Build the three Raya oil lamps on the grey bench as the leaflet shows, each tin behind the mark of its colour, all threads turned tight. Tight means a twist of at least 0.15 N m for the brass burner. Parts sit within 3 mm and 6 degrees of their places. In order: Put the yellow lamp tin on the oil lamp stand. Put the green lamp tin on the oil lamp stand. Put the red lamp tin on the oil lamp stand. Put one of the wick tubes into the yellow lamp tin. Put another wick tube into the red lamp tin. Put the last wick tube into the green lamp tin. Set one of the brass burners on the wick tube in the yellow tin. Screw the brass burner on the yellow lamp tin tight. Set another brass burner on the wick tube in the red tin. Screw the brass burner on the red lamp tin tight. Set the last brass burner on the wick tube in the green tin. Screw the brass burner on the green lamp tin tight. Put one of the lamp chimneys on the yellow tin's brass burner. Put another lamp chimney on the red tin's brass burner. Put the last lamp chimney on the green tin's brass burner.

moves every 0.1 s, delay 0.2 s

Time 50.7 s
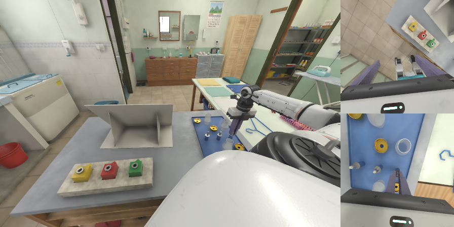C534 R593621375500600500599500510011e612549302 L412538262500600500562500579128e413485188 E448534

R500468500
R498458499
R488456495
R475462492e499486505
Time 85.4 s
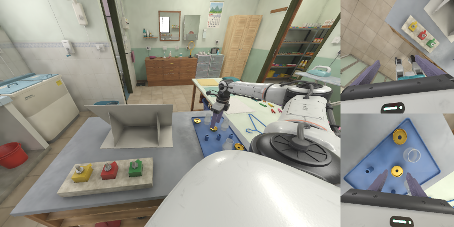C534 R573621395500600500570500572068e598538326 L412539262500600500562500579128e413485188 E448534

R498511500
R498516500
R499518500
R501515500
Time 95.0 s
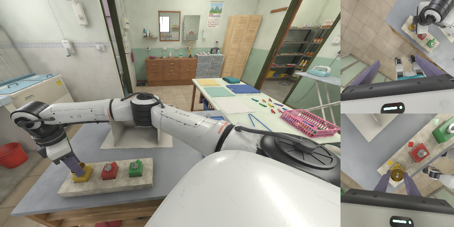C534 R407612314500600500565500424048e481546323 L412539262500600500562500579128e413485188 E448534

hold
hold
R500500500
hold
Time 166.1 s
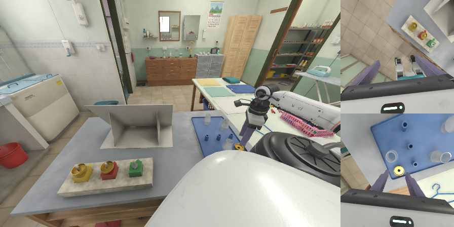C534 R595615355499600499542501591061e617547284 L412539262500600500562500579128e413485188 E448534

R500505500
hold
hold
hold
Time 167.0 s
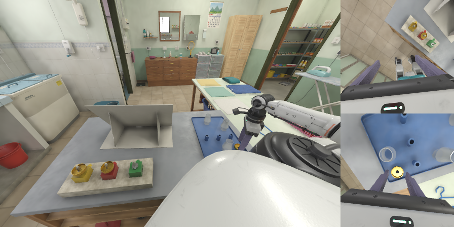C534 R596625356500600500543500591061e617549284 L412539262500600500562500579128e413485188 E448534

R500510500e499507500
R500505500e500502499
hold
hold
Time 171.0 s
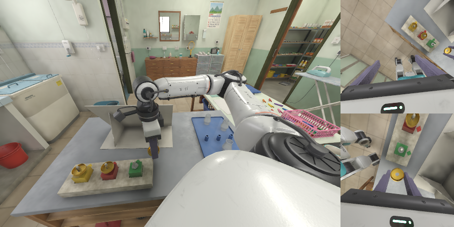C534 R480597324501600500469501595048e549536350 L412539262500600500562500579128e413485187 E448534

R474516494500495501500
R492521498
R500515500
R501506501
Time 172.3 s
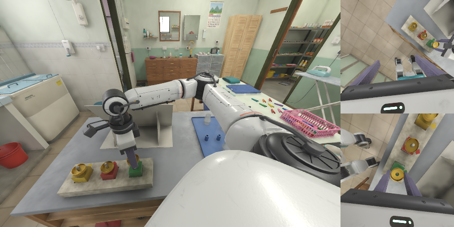C534 R462605319500600500458500591048e530538350 L412539262500600500562500579128e413485188 E448534

R501505500
R501506500
R500506500
R499505500
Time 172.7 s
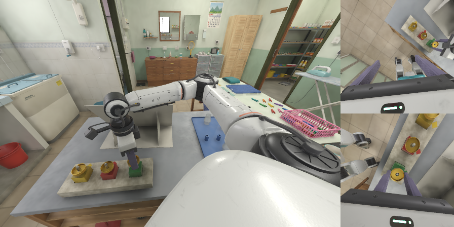C534 R462607319500600500457500591048e530539350 L412539262500600500562500579128e413485188 E448534

R500504500
R500505500
R500505500
R500505500
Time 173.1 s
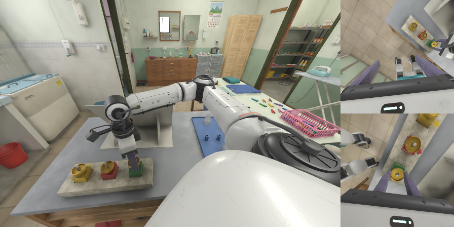C534 R462610319500600500457500591048e530540350 L412539262500600500562500579128e413485188 E448534

R500505500
hold
R500502500
hold
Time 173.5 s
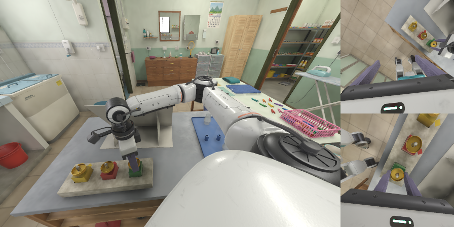C534 R462611319500600500457500591048e530541350 L412539262500600500562500579128e413485188 E448534

hold
R500502500500523500500
R500502500500546500500
R500502500500554500500
R500502500500554500500e500499500
R500502500500554500500
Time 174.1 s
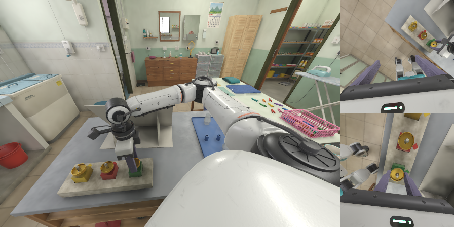C534 R462611319500600500490500599048e530541350 L412539262500600500562500579128e413485188 E448534

R500502500500555500500
R500502500500555500500
R500502500500554500500
R500502500500554500500e500500500
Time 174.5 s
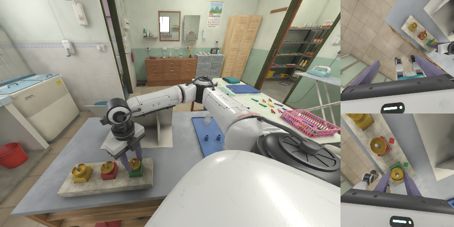C534 R462612319500600500565500576048e530541350 L412539262500600500562500579128e413485188 E448534

R500502500500555500500
R500502500500555499500
R501502500500555499500
R501502500500555500500e500498500
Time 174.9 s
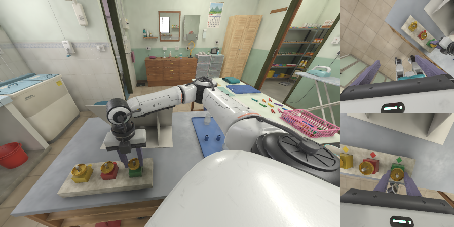C534 R462612319500600500600500504048e530542350 L412539262500600500562500579128e413485188 E448534

R501502500500551500500
R501502500500532499500
hold
hold
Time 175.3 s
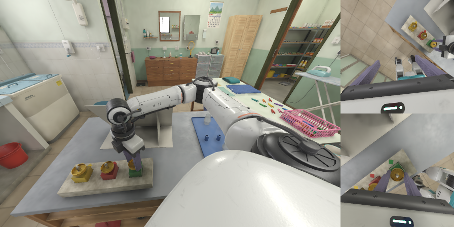C534 R462612319499600500573501431048e530541350 L412539262500600500562500579128e413485188 E448534

hold
R500500500500500500500
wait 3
R500500500500500500510
R500500500500500500507
hold
hold
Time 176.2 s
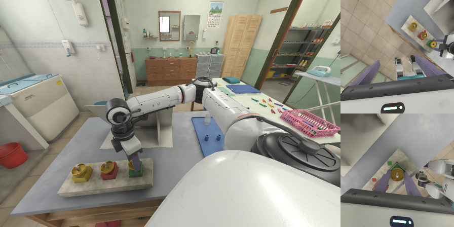C534 R462612319500600501566501425048e530541350 L412539262500600500562500579128e413485188 E448534

hold
hold
R500500500500492500500
R501501500499471500500
R501502500499453500500
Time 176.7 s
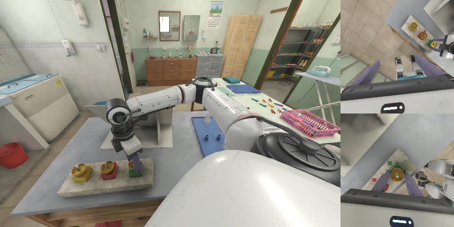C534 R462612319500600501566500425055e530541350 L412539262500600500562500579128e413485188 E448534

R500501500500446500500
R500500500501445500500
R500500500500445500500e499497500
R500500500500445500500
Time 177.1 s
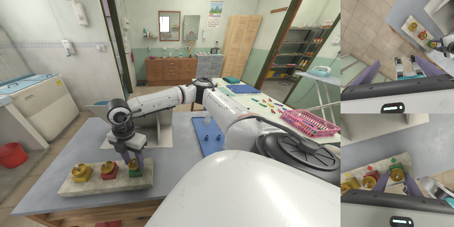C534 R462612319500600500597500475055e530542350 L412539262500600500562500579128e413485187 E448534

R500500500500446501500
R500500500500446500500
R500500501500445500500
R500500500500445500500e499496500
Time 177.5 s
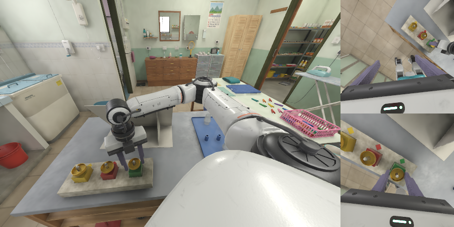C534 R462612319500600500584500555055e530542350 L412539262500600500562500579128e413485188 E448534

R500500500500445500500
R500499500500445500500
R500500500499445500500
R500500500499446500500
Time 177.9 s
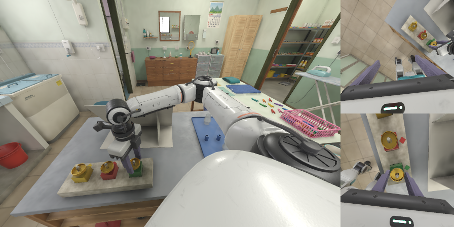C534 R462612319500600500515500599055e530541350 L412539262500600500562500579128e413485188 E448534

R500500500500446500500
R500500500500445501500e500497500
R500500500500445500500
R500499500500445500500
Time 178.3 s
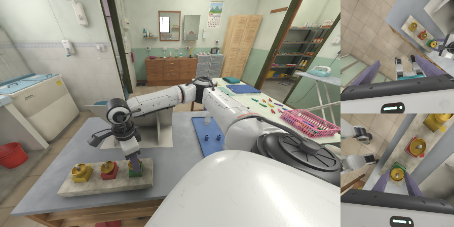C534 R462612319500600500438500578055e530541350 L412539262500600500562500579128e413485188 E448534

R500500500500445500500
R500500500500446500500
R500500500500446500500e500497501
R500500500500445500500
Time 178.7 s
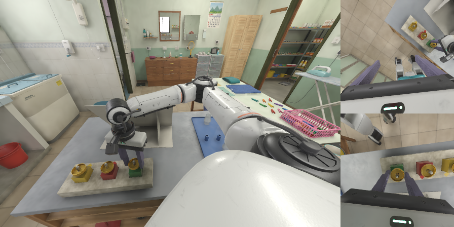C534 R462612319500600500400500506055e530541350 L412539262500600500562500579128e413485188 E448534

R500499500500445500500
R500500500500445500500
R500500500500445500500
R500500500500446500500
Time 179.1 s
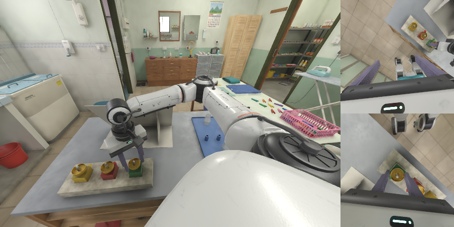C534 R462612319500600500428500431055e530540350 L412539262500600500562500579128e413485188 E448534

R500500500500446500500e500498501
R500500501500454500500
R499500500500475500500
R500500500
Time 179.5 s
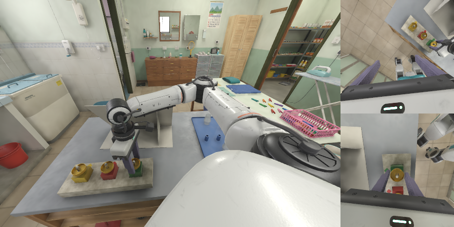C534 R462612319500600500503500400055e530541350 L412539262500600500562500579128e413485188 E448534

hold
R500500500500500500484
hold
hold
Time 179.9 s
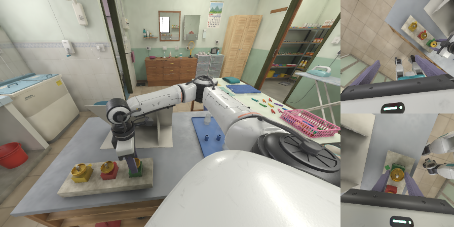C534 R462612319500600500525500403055e530540350 L412539262500600500562500579128e413485188 E448534

hold
hold
hold
R500500500500509500500
R500500500500530500500
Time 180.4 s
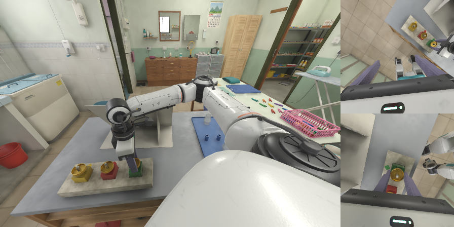C534 R462612319500600500525500403048e530540350 L412539262500600500562500579128e413485188 E448534

R500500500500547500500
R500500500500554500500e500498501
R500500500500555500500
R500500500500555500500
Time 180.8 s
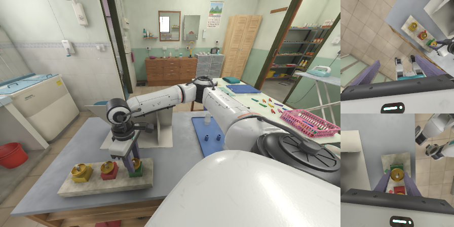C534 R462612319500600500475500403048e530541350 L412539262500600500562500579128e413485188 E448534

R501500500500554499500
R501500500500554499500
R501500500500555500500e500498500
R501500500500555500500
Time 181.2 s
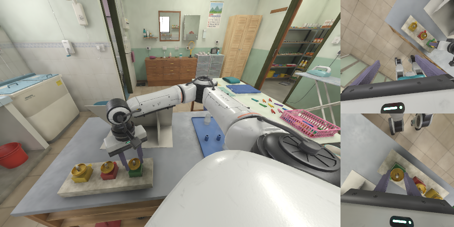C534 R462612319500600500412500453048e530541350 L412539262500600500562500579128e413485188 E448534

R501500500500555499500
R500500501500555499500
R501500501500555499500
R501500500500555500500e500499500
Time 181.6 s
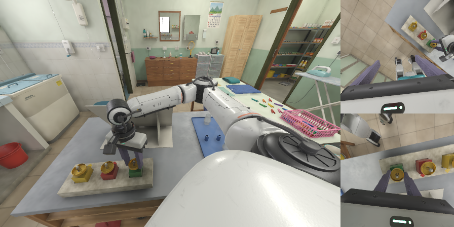C534 R462612319500600500406500534048e530541350 L412539262500600500562500579128e413485188 E448534

R501500500500555500500
R501500500500554499500
R500500500500554499500
R500501500500555499500e498498500
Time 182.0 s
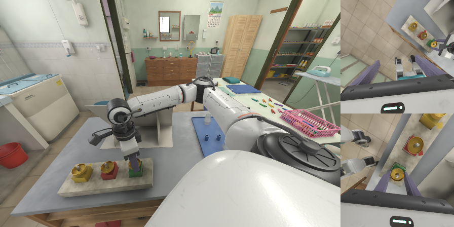C534 R462612319499600500462500593048e531541350 L412539262500600500562500579128e413485188 E448534

R500500500500555500500
R500500500500555500500
R500500500500555500500
R500500500500555500500
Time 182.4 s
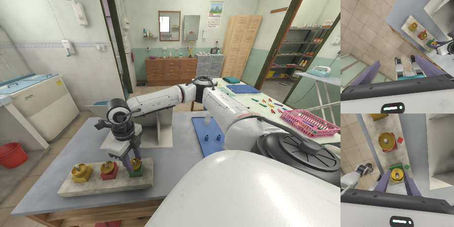C534 R462612319500600500543500590048e530541350 L412539262500600500562500579128e413485188 E448534

R500500500500555500500e500499500
R500500500500554500500
R500500500500554499500
R500500500501555499500
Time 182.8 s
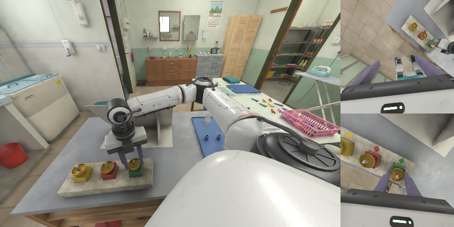C534 R462612319500600499596500529048e530541350 L412539262500600500562500579128e413485188 E448534

R501500500501555500500
R501500500500555500500e500497500
R500500500499546500500
R500500500500525499500
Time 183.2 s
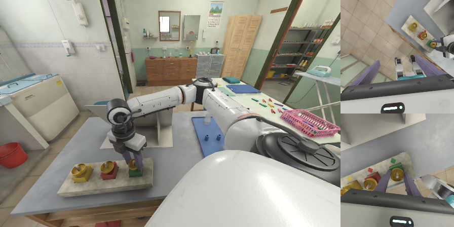C534 R462612319499600500586501449048e530542350 L412539262500600500562500579128e413485188 E448534

hold
hold
R501500500500500500510
R500500500500500500507
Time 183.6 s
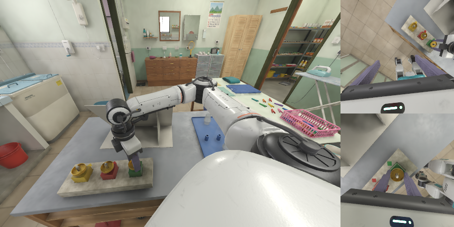C534 R462612319500600500565500424048e530541350 L412539262500600500562500579128e413485188 E448534

hold
hold
R500500500500498500500
R500500500500481500500
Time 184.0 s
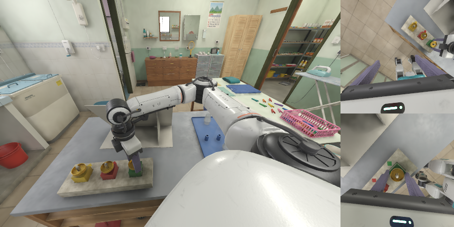C534 R462612319500600500565500424058e530541350 L412539262500600500562500579128e413485188 E448534

R500500500500460500500
R500500500500448500500
R500500500500446500500
R500500500500445500500
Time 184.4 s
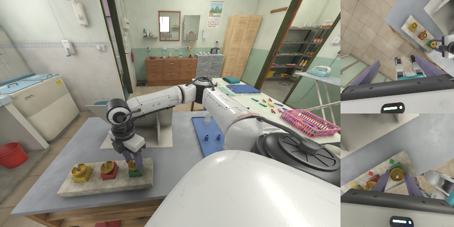C534 R462612319500600500590500456055e530542350 L412539262500600500562500579128e413485188 E448534

R500500500500445500500e500498500
R500500500500445500500
R500500500500445500500
R500500500500446500500
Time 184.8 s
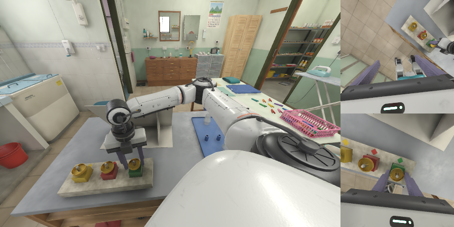C534 R462613319500600500593500537055e530542350 L412539262500600500562500579128e413485188 E448534

R500500500499446501500e501497500
R500500500499445500500
R500500500500445500500
R500500500500445501500
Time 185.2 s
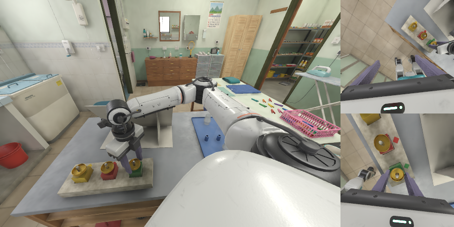C534 R462613319500600500536500593055e530542350 L412539262500600500562500579128e413485187 E448534

R500500500500445500500
R500500500500446500500
R500500500500446500500e499497500
R501500500500445500500
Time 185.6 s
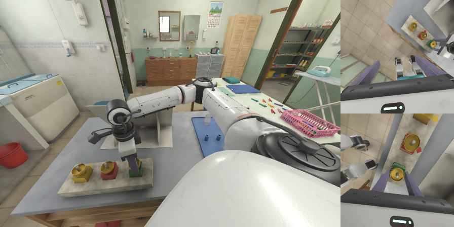C534 R462613319500600500455500589055e530542350 L412539262500600500562500579128e413485187 E448534

R500500500500445500500
R500500500500445500500
R500500500500445500500
R500500500500446500500e499497500
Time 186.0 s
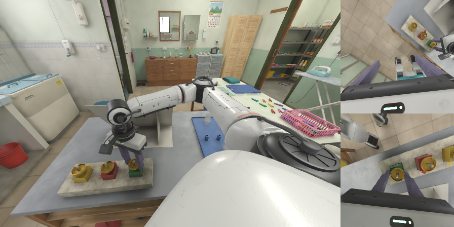C534 R462612319500600500404500527055e530541350 L412539262500600500562500579128e413485188 E448534

R500500500500446500500
R499499500500445500500
R500500500500445500500
R500500500500445500500
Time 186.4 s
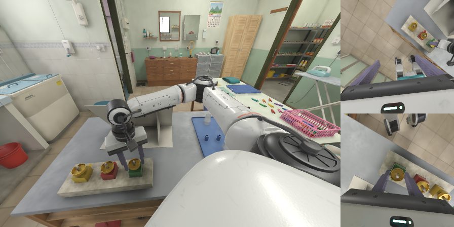C534 R462612319500600500415500447055e530541350 L412539262500600500562500579128e413485188 E448534

R500500500500445500500e498498500
R500500500500446500500
R500500500500447500500
R501500500500464500500
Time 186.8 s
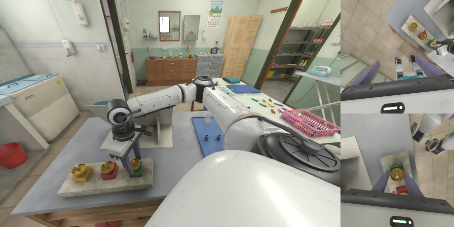C534 R462612319500600500482500402055e530541350 L412539262500600500562500579128e413485188 E448534

R500500500500486500500
hold
R500500500500500500484
hold
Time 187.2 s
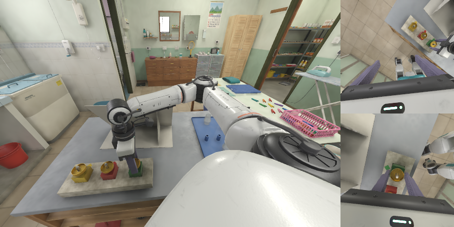C534 R462612319500600500525500403055e530541350 L412539262500600500562500579128e413485188 E448534

hold
hold
R500500500500502500500
R500500500500519500500
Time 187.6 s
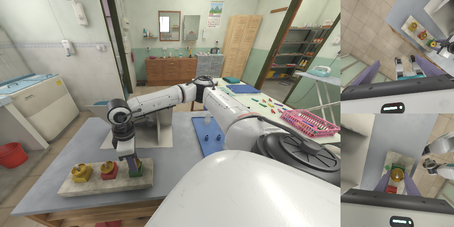C534 R462612319500600500525500403047e530541350 L412539262500600500562500579128e413485188 E448534

R500500500500541500500e499498500
R500500500500552500500
R500500500500554500500
R500500500500554499500
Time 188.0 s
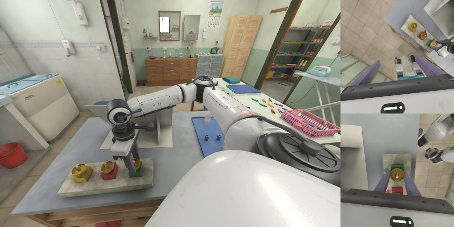C534 R462612319500600500484500401047e530541350 L412539262500600500562500579128e413485188 E448534

R500500501500555499500
R500500501500555499500e498498500
R500500500500555500500
R500501500501555500500
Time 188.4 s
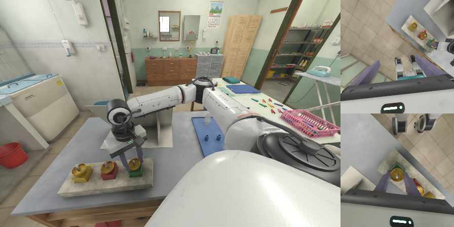C534 R462613319500600500417500445047e530541350 L412539262500600500562500579128e413485188 E448534

R501500500500555500500
R501500500500555500500
R501501500500554499500e498497500
R501501500500554499500
